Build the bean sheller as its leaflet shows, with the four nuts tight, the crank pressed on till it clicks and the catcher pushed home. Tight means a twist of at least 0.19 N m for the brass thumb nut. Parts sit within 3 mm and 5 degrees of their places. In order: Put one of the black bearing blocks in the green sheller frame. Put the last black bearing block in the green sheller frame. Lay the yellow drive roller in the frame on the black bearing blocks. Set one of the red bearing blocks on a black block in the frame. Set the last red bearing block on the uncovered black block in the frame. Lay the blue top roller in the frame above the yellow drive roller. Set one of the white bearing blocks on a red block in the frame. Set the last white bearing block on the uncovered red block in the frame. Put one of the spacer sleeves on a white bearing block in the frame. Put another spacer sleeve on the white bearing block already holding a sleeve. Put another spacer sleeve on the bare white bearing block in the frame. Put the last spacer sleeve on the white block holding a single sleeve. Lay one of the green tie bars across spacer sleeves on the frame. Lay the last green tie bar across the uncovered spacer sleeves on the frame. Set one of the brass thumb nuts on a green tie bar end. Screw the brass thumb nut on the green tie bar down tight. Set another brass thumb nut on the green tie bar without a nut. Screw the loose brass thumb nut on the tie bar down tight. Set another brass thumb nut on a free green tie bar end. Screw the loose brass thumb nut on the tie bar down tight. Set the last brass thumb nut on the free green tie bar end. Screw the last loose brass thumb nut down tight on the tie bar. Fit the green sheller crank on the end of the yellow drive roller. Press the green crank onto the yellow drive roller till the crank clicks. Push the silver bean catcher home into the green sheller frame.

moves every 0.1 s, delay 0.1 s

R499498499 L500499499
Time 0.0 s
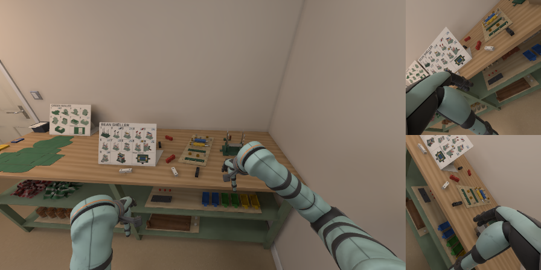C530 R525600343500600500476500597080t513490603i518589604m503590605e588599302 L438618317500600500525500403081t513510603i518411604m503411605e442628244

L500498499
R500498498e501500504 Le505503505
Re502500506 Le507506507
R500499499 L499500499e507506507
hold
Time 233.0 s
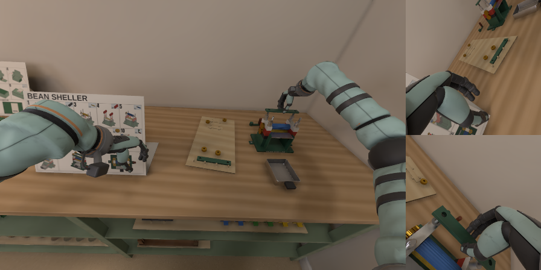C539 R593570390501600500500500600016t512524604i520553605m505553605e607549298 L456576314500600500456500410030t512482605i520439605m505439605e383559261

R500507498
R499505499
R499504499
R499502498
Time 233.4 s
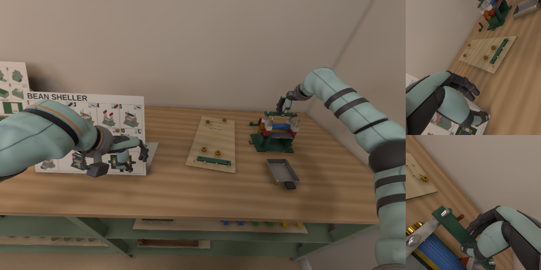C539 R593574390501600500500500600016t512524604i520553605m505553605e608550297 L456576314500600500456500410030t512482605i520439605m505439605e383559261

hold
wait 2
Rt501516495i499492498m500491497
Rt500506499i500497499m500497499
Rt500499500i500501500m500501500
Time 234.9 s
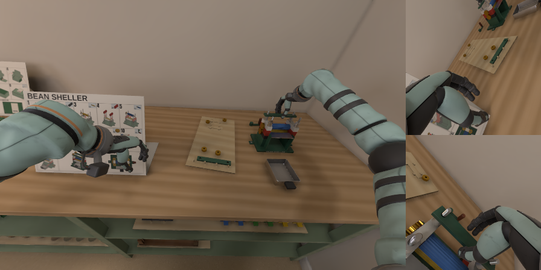C539 R593575390501600500500500600032t512517605i520561605m505562606e608551297 L456576314500600500456500410030t512482605i520439605m505439605e383559261

R497474497
R487471491
R475474485500501500500e500488499
R464484480500502500500e503490496
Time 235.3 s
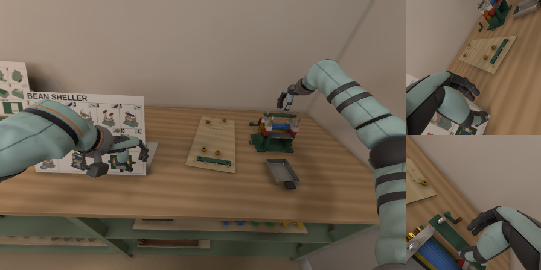C539 R591567389501600500500500600032t513517605i520561605m505562606e607547298 L456576314500600500456500410030t512482605i520439605m505439605e383559261

R456495476500503500500e502496498
R453501474500503500500
R453501474500502500500
R453501474500502501500
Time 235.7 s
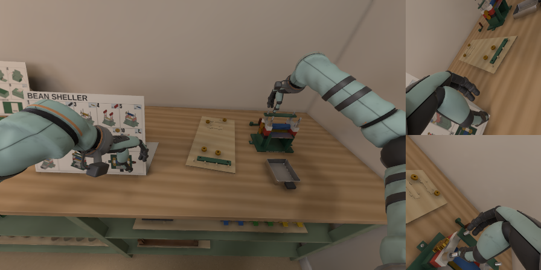C539 R573564380501600500504500600032t513517605i520561605m505562606e609544296 L456576314500600500456500410030t512482605i520439605m505439605e383559261

R452501474499502501500
R452501473499502501500
R452502474500502501500
R454507475500503500500
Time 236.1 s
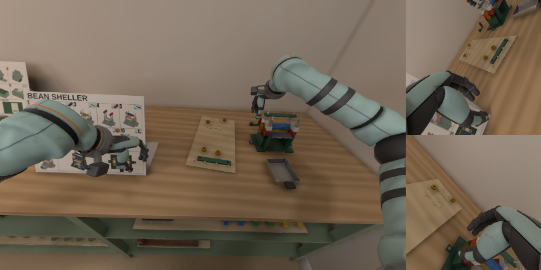C539 R553565369501600500508500600032t513517605i520561605m505562606e606543299 L456576314500600500456500410030t512482605i520439605m505439605e384559261

R456513475499503500500
R459520477499502501500
R462527479500502501500
R466534481500503500500
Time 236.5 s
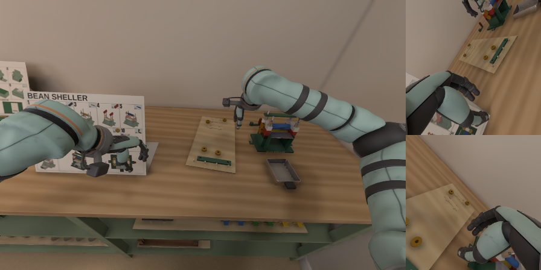C539 R534571358501600500512500599032t513517605i520561605m505562606e598543305 L456576314500600500456500410030t512482605i520439605m505439605e384559261

R470538483500503500500
R474541485500502501500
R478542487500502501500
R486538491
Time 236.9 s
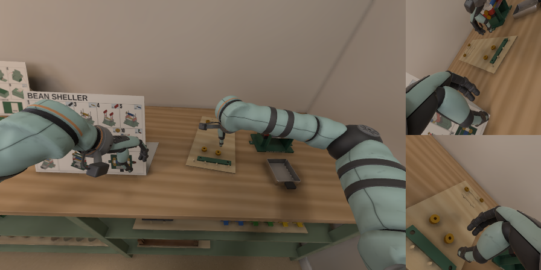C539 R520588351501600500515500599032t513517605i520561605m505562606e589550310 L456576314500600500456500410030t512482605i520439605m505439605e384559261

R495530496
R500517498
hold
hold
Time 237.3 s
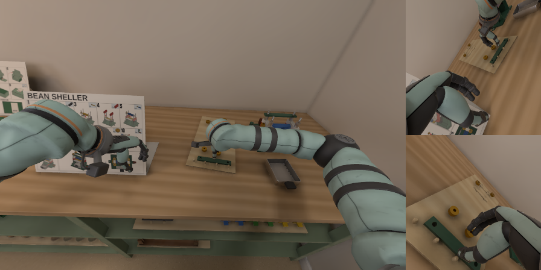C539 R516602349500600500517500599032t513517605i520561605m505562606e586558311 L456576314500600500456500410030t512482605i520439605m505439605e384559261

hold
hold
hold
R501498500
hold
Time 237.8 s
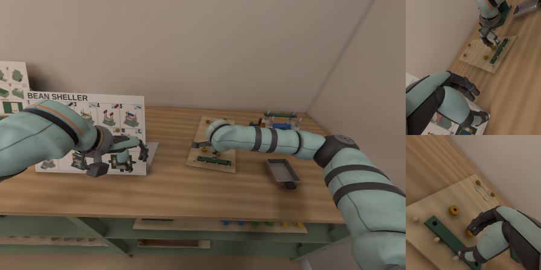C539 R516602349500600500517500599032t513517605i520561605m505562606e586558311 L456576314500600500456500410030t512482605i520439605m505439605e384559261

hold
hold
R501511499t500503500i500499500m500498499
R501522499t501508499i500497500m500496499
R500523499t500503500i500499500m500498500
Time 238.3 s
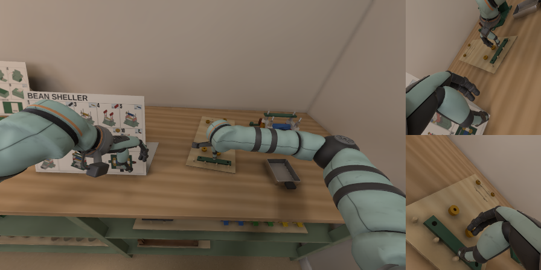C539 R517604350500600500517500599032t513517605i520561605m505562606e587559311 L456576314500600500456500410030t512482605i520439605m505439605e384559261

R500518499t500499500i500499500
R500510499t500497500
Rt500498500
Rm501501500
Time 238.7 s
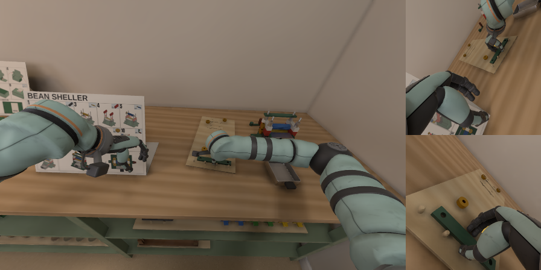C539 R517612350500600500517500599026t513520604i520559605m505559605e586564310 L456576314500600500456500410030t512482605i520439605m505439605e384559261

hold
Rt500501500i500498500m501498500
Rt500503500i500495500m500495500
hold
